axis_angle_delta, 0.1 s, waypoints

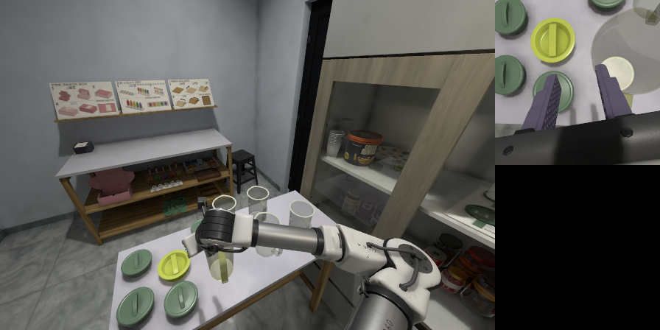R 578 251 1004, 37 48 -80, 79 -61 0, 39. Base. Head 14 29. Camera 258 23 1470, 85 22 -48, 25 -97 0

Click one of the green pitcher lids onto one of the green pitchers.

position: -3.3 4.7 -5.3; rotation: -0.30 0.25 -0.92 6.3
base: 0.0 0.0 0.0
head: 0.9 0.4
